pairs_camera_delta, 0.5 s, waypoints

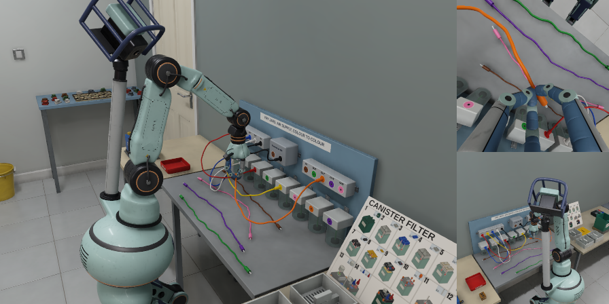R 38 98 1592, 0 93 37, -49 -33 81, 0, tips 0 -2 147, 9 7 145, -8 3 148. Base. Camera 871, 0 -93 -37

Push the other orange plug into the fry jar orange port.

position x=+26 y=+38 z=-50 rotation rx=+0.5 ry=+16.5 rz=+1.5 grip=+55 thumb thumb_x=+0 thumb_y=+36 thumb_z=-31 index index_x=-36 index_y=-22 index_z=-38 middle middle_x=+44 middle_y=-23 middle_z=-51 | base forward=+0 left=+0 turn_left=+0.0
